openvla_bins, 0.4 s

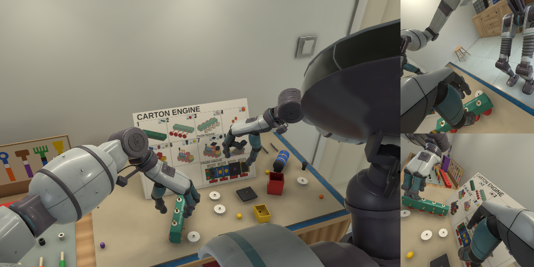R 129 79 1074, -13 85 51, -91 -30 28, 34, tips 21 21 153, 22 95 155, 8 54 93. L -74 222 936, 0 81 59, -100 -3 3, 46, tips 21 -25 153, 34 -91 154, 9 -92 155. Base. Camera 822, 2 -83 -56

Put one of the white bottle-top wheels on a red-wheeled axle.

101 196 117 134 153 125 73 128 128 128 128 128 128 128 128 128 78 79 104 134 86 97 101 128 128 128 128 128 128 128 128 128 128 128 128
